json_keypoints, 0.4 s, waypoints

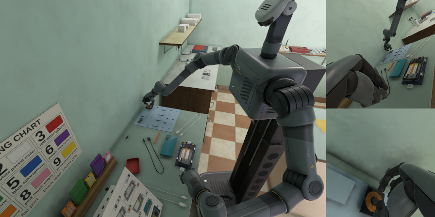R 605 -488 856, 0 0 -100, 85 -52 0, 7, tips 17 30 107, 25 63 109, 6 44 75, -13 40 67. L 408 284 981, 7 -43 -90, -34 84 -43, 0, tips 16 -41 123, 24 -52 125, 6 -51 124, -13 -52 121. Base. Camera 530 687 1687, -3 -80 -60, -100 6 -3
{"right": {"points": [605.2, -488.5, 975.7, 593.6, -481.4, 855.7, 616.4, -495.3, 855.6], "thumb": [17.3, 30.1, 107.4], "index": [25.4, 62.9, 109.1], "middle": [5.6, 43.8, 74.7], "ring": [-13.1, 40.4, 66.6]}, "left": {"points": [398.9, 335.4, 1088.6, 404.5, 292.2, 976.4, 411.2, 275.4, 985.0], "thumb": [16.1, -41.0, 123.2], "index": [23.9, -52.0, 124.8], "middle": [5.6, -50.5, 124.4], "ring": [-13.0, -51.6, 121.1]}, "base": [0.0, 0.0, 0.000]}

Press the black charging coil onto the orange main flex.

{"right": {"points": [604.9, -489.2, 972.5, 593.6, -482.4, 852.5, 616.5, -496.4, 852.5], "thumb": [17.4, 30.2, 108.0], "index": [25.3, 63.0, 109.4], "middle": [5.6, 43.8, 74.8], "ring": [-13.2, 40.4, 67.1]}, "left": {"points": [398.6, 335.6, 1088.6, 404.2, 292.4, 976.3, 411.0, 275.5, 985.0], "thumb": [16.4, -43.2, 122.1], "index": [23.9, -50.1, 123.8], "middle": [5.6, -49.8, 124.1], "ring": [-13.5, -51.8, 121.1]}, "base": [-0.1, 0.0, 0.000]}
